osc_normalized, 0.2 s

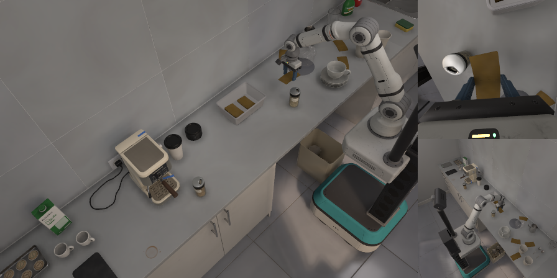R 604 97 150, -1 0 -100, 99 -11 -1, 58. Base. Camera -269 1291 1534, 50 -34 -80, -66 -74 -11

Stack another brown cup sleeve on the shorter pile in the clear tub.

[0.101, 0.193, 0.002, 0.001, -0.001, 0.465, 0.12, 0.000, 0.000, 0.000]
